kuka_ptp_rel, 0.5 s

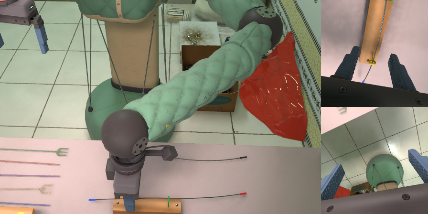R joints 102 30 -85 103 103 -98 74, 726 -19 266, 0 0 -100, 0 -100 0, 110. L joints 85 39 -82 73 85 -92 132, 961 314 69, 0 0 -100, 99 16 0, 50. Torso joints 547. Camera 1342 461 742, -70 -15 -70, -21 98 0

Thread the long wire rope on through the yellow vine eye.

R: PTP_REL {A1 -0.04, A2 0.00, A3 -0.04, A4 0.02, A5 -0.05, A6 0.03, A7 0.03}
L: PTP_REL {A1 3.51, A2 5.26, A3 1.77, A4 8.44, A5 2.71, A6 -4.98, A7 3.29}
